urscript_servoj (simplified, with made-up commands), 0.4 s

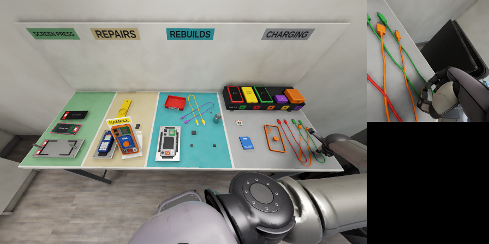R joints 67 112 66 65 75 36 -101, 89 -751 22, 0 0 -100, -23 -97 0, 3, tips 15 27 91, 16 49 91, 5 37 54, -8 35 49. Torso joints 805. Base. Head -21 55. Camera 117 -29 627, 54 -20 -82, -35 -94 0
servoj([1.1688, 1.9506, 1.1502, 1.1428, 1.3037, 0.6200, -1.7554])
rq_move(246)
set_thumb([0.015, 0.027, 0.091])
set_index([0.016, 0.049, 0.091])
set_middle([0.005, 0.037, 0.054])
set_ring([-0.008, 0.035, 0.049])
set_torso([0.805])
set_base([0.000, 0.000, 0.0000])
set_head([-0.3616, 0.9584])

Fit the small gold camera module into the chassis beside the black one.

servoj([1.0978, 2.0635, 1.3243, 1.4093, 1.0614, 0.8178, -1.4585])
rq_move(255)
set_thumb([0.015, 0.032, 0.089])
set_index([0.016, 0.045, 0.090])
set_base([0.000, 0.000, -0.0001])
